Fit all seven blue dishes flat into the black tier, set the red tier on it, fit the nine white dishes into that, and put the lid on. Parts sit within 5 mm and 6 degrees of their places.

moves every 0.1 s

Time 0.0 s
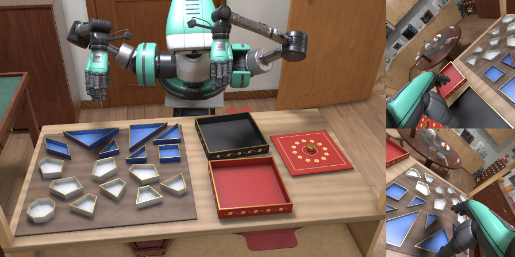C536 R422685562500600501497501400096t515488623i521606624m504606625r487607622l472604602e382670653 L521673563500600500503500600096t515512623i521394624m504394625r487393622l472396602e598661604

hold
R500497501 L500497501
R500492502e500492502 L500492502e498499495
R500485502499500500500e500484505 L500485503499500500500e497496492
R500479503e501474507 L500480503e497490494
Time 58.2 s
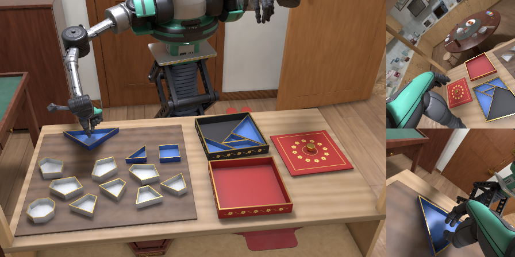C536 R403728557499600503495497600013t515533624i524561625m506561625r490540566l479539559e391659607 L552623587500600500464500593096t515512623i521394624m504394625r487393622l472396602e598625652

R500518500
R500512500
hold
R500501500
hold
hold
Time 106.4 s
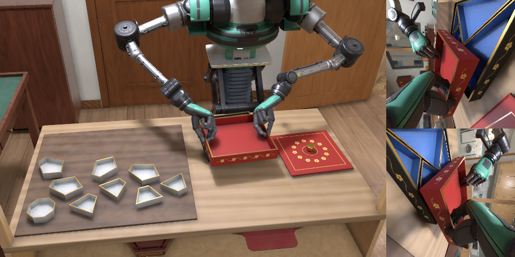C536 R513721538512572432598501518000t515540623i523554626m506554625r490542556l478542551e436660628 L568720548512572431599501517000t515459623i524445625m507445625r490458556l478458551e660678626

R494500543500498500500 L494500547501498500500
R494500539500498500500 L494500542500498500500e505508512
R495500532 L495500535500498500500
R496500525500499500500 L496499528
R497500518 L498500519
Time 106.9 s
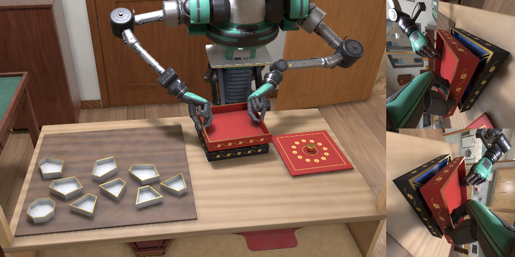C536 R511721556514572432598501521000t515540623i523554626m506554625r490542556l478542551e430651641 L565720567513572432598501520000t515459623i524445625m507445625r490458556l478458551e663682632

R498501512 L499500513501499499500
L499500507
R499500501
hold
hold
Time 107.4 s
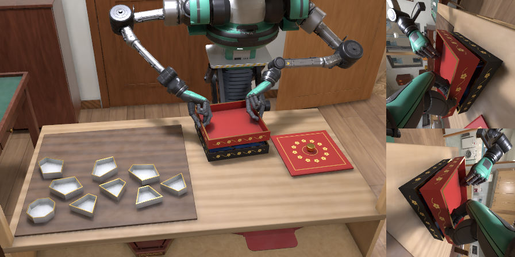C536 R510722560515572432598500522000t515540623i523554626m506554625r490542556l478542551e430650643 L565720572514572432598500521000t515459623i524445625m507445625r490458556l478458551e662683633

R501500500501500501500 L502502499501500501500
R502502499502501502500 L503504497
R501504499 L503506498501501501500
R500505500 L501506499
R499506501 L500505501
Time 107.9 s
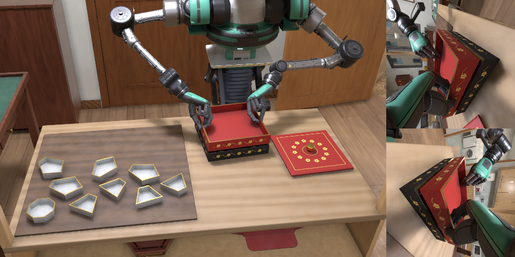C536 R511724559513574434598502521000t515540623i523554626m506554625r490542556l478542551e430651641 L565723571513573433598501520000t515459623i524445625m507445625r490458556l478458551e663683634

R499505501 L500504501
R499505501 L500504501
R500504500 L500504500
R500502500 L501503501
hold
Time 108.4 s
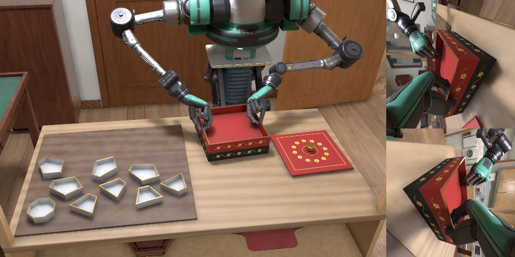C536 R511726559513574434598502521000t515540623i523554626m506554625r490542556l478542551e430652641 L565725571513573433598501520000t515459623i524445625m507445625r490458556l478458551e663684635

hold
Rt505539476m499480489r500501499 L500500500
R499500500t503531484i496482492m499485492r500501500 Lt504470484i497516493m498517491r500499500
Rt501511496i499494498m500495498 Lt501489496i499506498m499506497r500499500
Rt500499500i498501500m501500500r500499500 Lt500501500i499499500m499500500r500501500
Rt500499500m500501500 Li499499500m499499500r500501500
Rt500499499i499501499m500502499 Lt500501500i499498500m500499500
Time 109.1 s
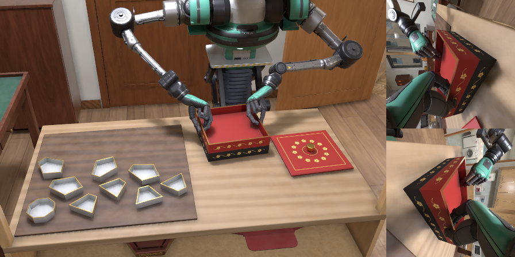C536 R510726560513574433598502521004t515537624i524556626m506556626r490542556l478542551e430652641 L565725571513573433598501520004t515462624i524443625m506443626r490458556l478458551e663684635

Rt500499499i499502499m500502499 Lt500502500i500498500m500498500
Rt500496500i500505500m500504500r500500502l500499501 Lt500504499i500496499m500496499
Ri500505500m500505500r500500504l501498503 L500500500
Rt500497501i500503500m500503500r500499503l501498505 Lt500503500i500499500r500501502l500501501
Rr500499506l500500504 Lt500502501r500503503l501503503
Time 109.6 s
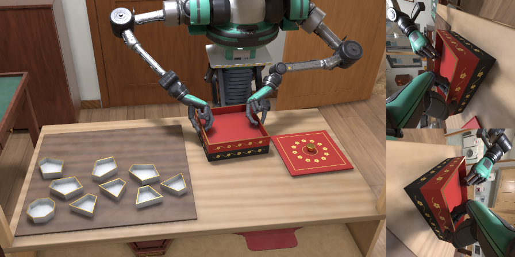C536 R510726559513574434598502521013t515534624i523561625m506561625r490542559l479540553e430652641 L565725571513573433598501520011t515465623i524439624m506439625r490458556l478459551e663684635

R501499501i500499500m500499501l500500502 L500498500r500501506l501502505
R501494501r500500504l500500502 L500494500r500500504
R500487500 L500488500r500500503
R500478500r500500502l500500502 L500480500r500500502l500500502
R500471500 L500474500r500500502
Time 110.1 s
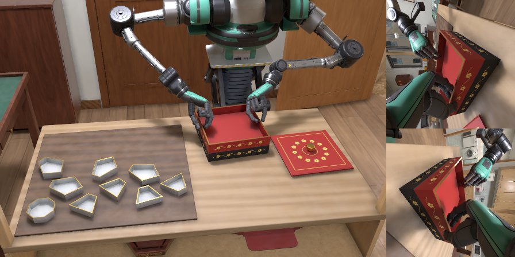C536 R510721560513574434598502521013t515533624i523561625m506561626r490541565l478539558e430650642 L565721571513573433598501520013t515467624i524440625m507439625r490460563l479461557e663683634

R500470500 L500472500r500500502l500500502
R500475501l501500501 L500476500r500500502
R500485500 L500486500r500500502l501500502
R500494500 L500495500
Ll500500501
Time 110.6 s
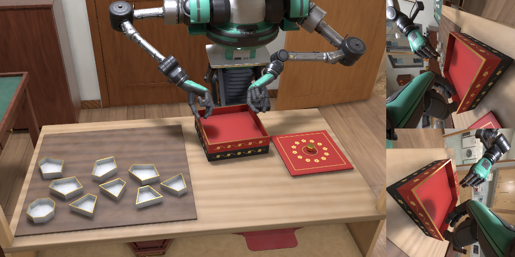C536 R510711560513574434598502521013t515533624i523561625m506561626r490541566l479539559e429647645 L565711571513573433598501520013t515467624i524440625m507439625r490460566l479461560e664679631

hold
hold
B499498502
B496494507
B492490513
B489486518
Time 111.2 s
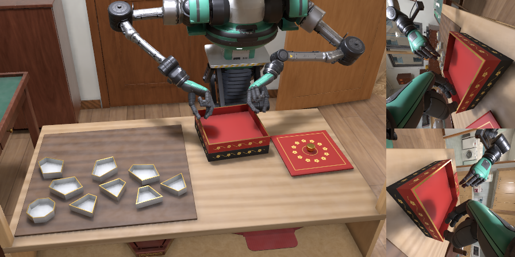C536 R511711559513574434598502522013t515533624i523561625m506561626r490541566l479539559e428647644 L566711572513573433598501521013t515467624i524440625m507439625r490460566l478461560e662679635

B487482522
B485477527
B482474532
B480470536
B478467539
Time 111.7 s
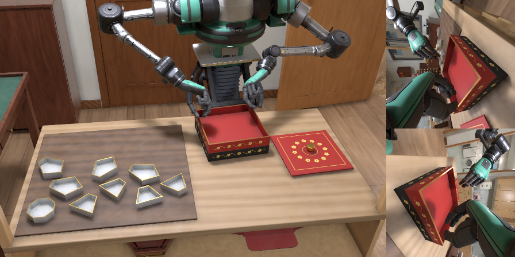C536 R509711562521574436595502532013t515533624i523561625m506561626r490541566l479539559e418647637 L562711580521573435595501531013t515467624i524440625m507439625r490460566l478461560e653679652

B476464543
B474462546
B473460548
B472458550
B471457552
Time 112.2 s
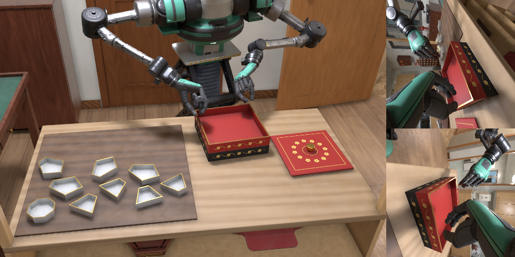C536 R506711566531574440588502548013t515533624i523561625m506561626r490541566l479539559e404647625 L556711593531573439588501547013t515467624i524440625m507439625r490460566l478461560e633679679

B470456553
B470456554
B471456554
B471456553
B471457551
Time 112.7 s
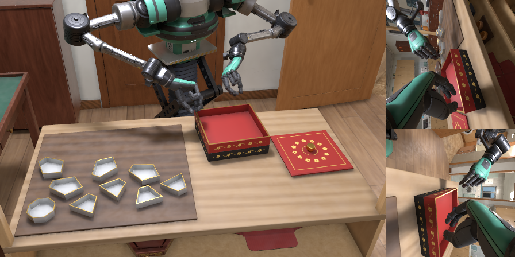C536 R502711570542574447577502564013t515533624i523561625m506561626r490541566l479539559e391647608 L546711606542573446578501563013t515467624i524440625m507439625r490460566l478461560e605679705

B472458550
B474460548
B475462546
B476465542
B478468539
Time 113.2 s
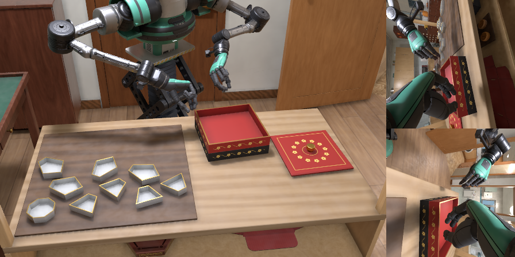C536 R498711573550574455565502576013t515533624i523561625m506561626r490541566l479539559e382647591 L535711615551573455566501575013t515467624i524440625m507439625r490460566l478461560e577679723

B480471535
B482475531
B485478526
B488482522
B490486517
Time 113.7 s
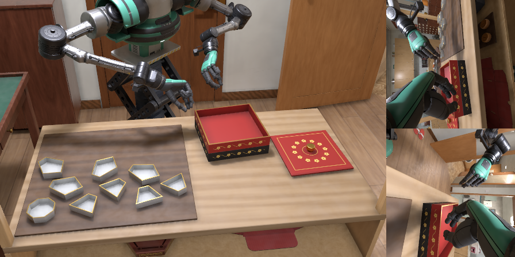C536 R495711574555574460557502582013t515533624i523561625m506561626r490541566l479539559e378647580 L527711620555573460558501582013t515467624i524440625m507439625r490460566l478461560e558679731

L501500500 B493491511
B496495506
hold
hold
hold
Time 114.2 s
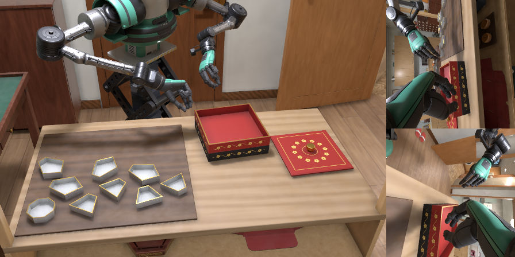C536 R495711574556574462555502584013t515533624i523561625m506561626r490541566l479539559e377647578 L526711621556573461556501583013t515467624i524440625m507439625r490460566l478461560e554679733

hold
hold
R494500498500503500500 L501492501500499500500
R487500496500506500500 L505485504500497500500
R479500494500510500500 L513481508500492500500
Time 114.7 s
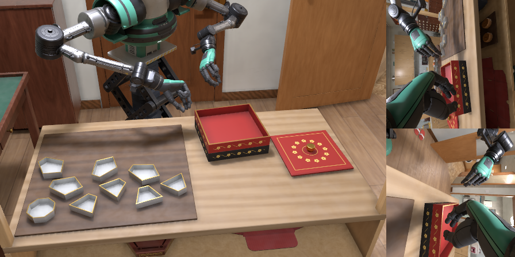C536 R493711573555574460557502582013t515533624i523561625m506561626r490541566l479539559e376645579 L526709621556573462555501583013t515467624i524440625m507439625r490460566l478461560e554678733

R473500492501513500500 L519482512500488500500
R467500489503516501500 L519486512501487502500
R462500487506518502500 L516492511502489504500
R461500486508518502500 L515494509502490504500
R461500485509518502500 L515495509502491504500
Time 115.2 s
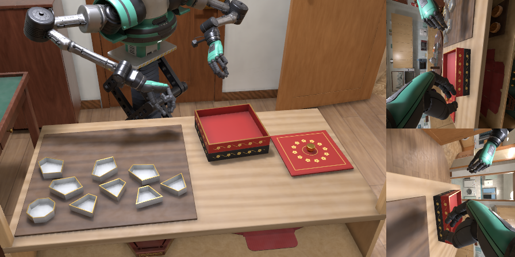C536 R475711567540578452579498562013t515533624i523561625m506561626r490541566l479539559e366633590 L536702628560576475537501593013t515467624i524440625m507439625r490460566l478461560e555675736

R460500485509518501500 L515495509502490505500
R459500485509518501500 L516495510502490505500
R458500484509518500500 L515495509501491505500
R457501484509518499500 L515495509501491505500
R456501483509518498500 L516495509501490505500
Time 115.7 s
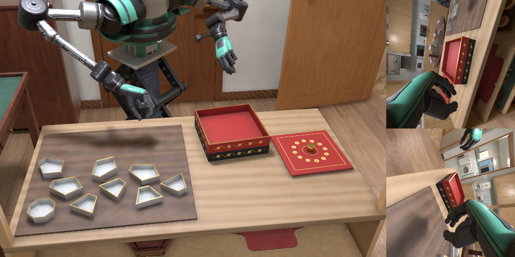C536 R453712559524586455594491532013t515533624i523561625m506561626r490541566l479539559e356630606 L544700633555582487521501598013t515467624i524440625m507439625r490460566l478461560e555673740

R455501483508517498500 L516495510501490505500
R454501483508517498500 L516495510501490505500
R452501482508518498500e491502529 L516495509501491504500
R450501481508518497500e493503527 L515495509501491505500
R449501481508518496500e494506525 L515496509500491505500
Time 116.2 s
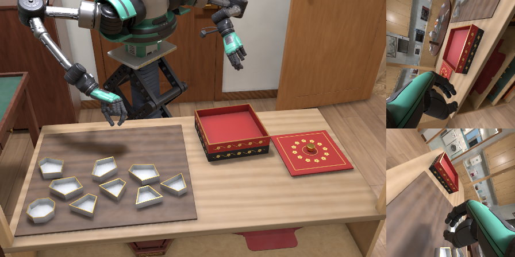C536 R428713550515591462599484500013t515533624i523561625m506561626r490541566l479539559e349633622 L551698638549587497504501600013t515467624i524440625m507439625r490460566l478461560e555670743

R448500481508517495500e494509523 L516495510500490505500
R447500481507516495500e496510518 L516495510500490505500
R446501480507515495500e497510513 L516495510500490505500
R446502480506514495500e498511509 L516496510500491505500
R447501480506513494500e498512505 L516495509499491505500
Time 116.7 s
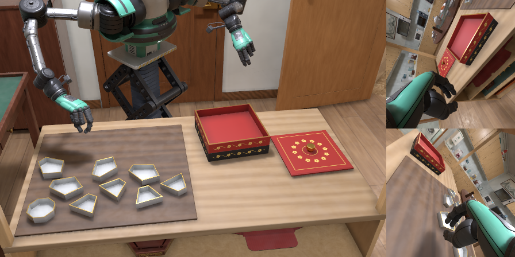C536 R401713540514594470592477470013t515533624i523561625m506561626r490541566l479539559e347639631 L559696644540591505487501599013t515467624i524440625m507439625r490460566l478461560e555668747

R447501481505512494500 L516496510499490505500
R446501481505512493500e499521499 L515495510499490505500
R446502481505512493500e500522497 L515496510499491505500
R447503481505512493500e501524493 L516495510499491505500e499493508
R451507482504511493500e502525490 L516495510499491505500
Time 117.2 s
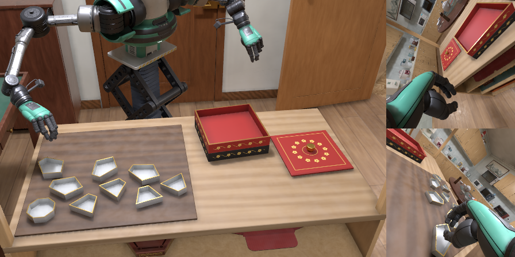C536 R373714530520595475580469448013t515533624i523561625m506561626r490541566l479539559e347649631 L567694649530595509470501595013t515467624i524440625m507439625r490460566l478461560e554665751

R465519487504508493500e504530488 L516495510499490504500
R482529493504504493500e505533486 L516497510498490504500
R495528497e505525490 L516495510498491505500
R499520499e504515496 L517495511498491505500
R500511501e502508499 L516496511498490505500
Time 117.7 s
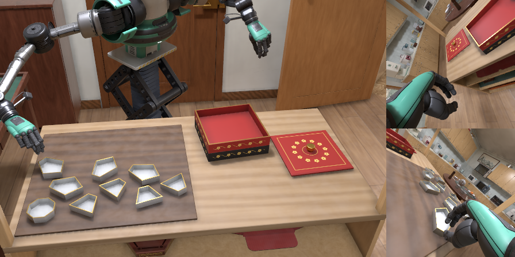C536 R364725526527594479573465441013t515533624i523561625m506561626r490541566l479539559e349663625 L575692654520597510454500589013t515467624i524440625m507439625r490460566l478461560e553663755

R500502501500500500500e500501498 L516494511497490504500
L515498511498491504500
L516496510498491504500
L517494510497490504500
L516496511497490504500
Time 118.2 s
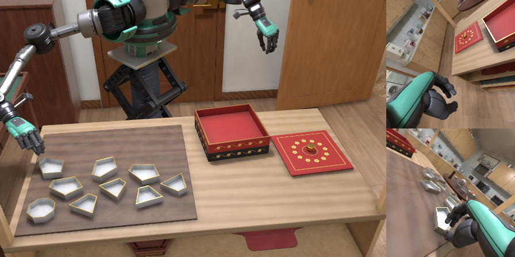C536 R364726527527594479573465441013t515533624i523561625m506561626r490541566l479539559e349663625 L583690660511599508440500580013t515467624i524440625m507439625r490460566l478461560e552660758

L515496512497491504500
L516495512496491504500
L519495513495489505500
L520495513494488506500
L516495511496490504500
